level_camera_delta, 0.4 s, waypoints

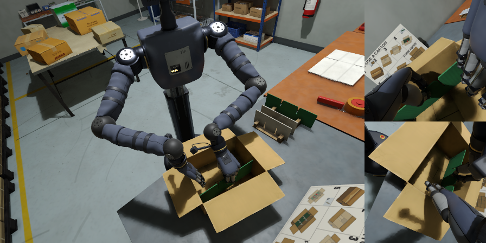R -120 733 361, -47 84 -26, 82 53 24, 30, tips 56 104 75, 26 143 97, 5 153 102, -17 145 98, -40 123 85. L 82 761 373, 7 99 -8, -42 10 90, 0, tips 16 -39 124, 24 -53 125, 7 -52 126, -10 -42 56, -22 -41 51. Base. Camera 862, -11 71 70, 99 15 0

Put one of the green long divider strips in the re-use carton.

R499500500500500500500t499500500i500500500m500500500l500500501 L495504513494514497500t502483494i498506498m499510495r500501501l500500500 B500500500
